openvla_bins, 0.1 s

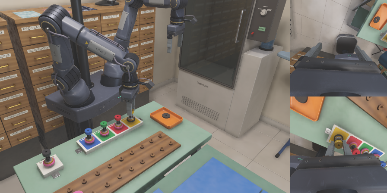R -63 63 979, -2 87 50, -26 48 -84, 26. L 156 -259 1171, -1 86 51, -54 42 -73, 110. Base. Camera 624, 1 -86 -50

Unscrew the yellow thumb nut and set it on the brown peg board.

128 128 128 128 128 128 86 128 128 128 128 128 128 255 128 128 128
